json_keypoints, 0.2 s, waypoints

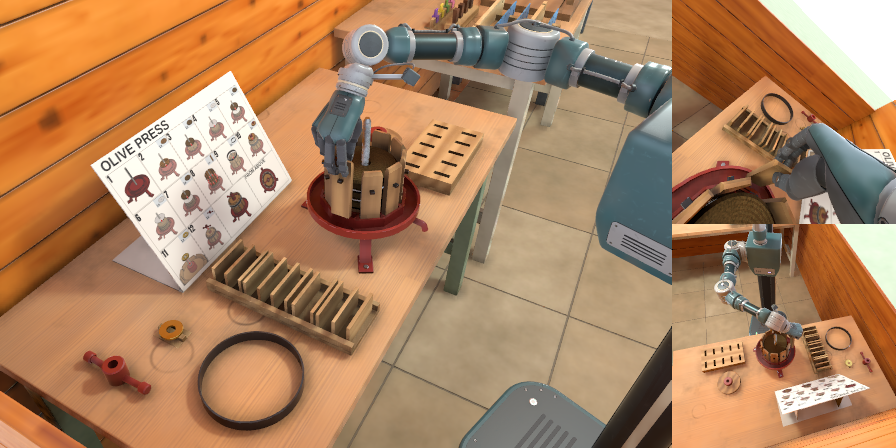R 536 224 228, 0 0 -100, -30 95 0, 6, tips 15 35 125, 24 56 126, 6 57 125, -10 43 56, -22 42 51. Base. Camera -67 821 838, 54 -52 -67, -69 -73 1
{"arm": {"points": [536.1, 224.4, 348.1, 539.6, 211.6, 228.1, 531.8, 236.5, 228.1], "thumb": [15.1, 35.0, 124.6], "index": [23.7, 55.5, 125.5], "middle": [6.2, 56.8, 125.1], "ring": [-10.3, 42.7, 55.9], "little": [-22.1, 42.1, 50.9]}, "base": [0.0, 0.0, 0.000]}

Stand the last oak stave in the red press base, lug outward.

{"arm": {"points": [539.3, 216.4, 345.7, 541.6, 205.1, 225.8, 535.9, 224.2, 225.5], "thumb": [18.0, 50.1, 119.6], "index": [21.3, 44.6, 121.3], "middle": [5.7, 51.1, 122.3], "ring": [-10.6, 42.2, 55.8], "little": [-21.7, 42.1, 50.8]}, "base": [0.0, -0.1, 0.000]}
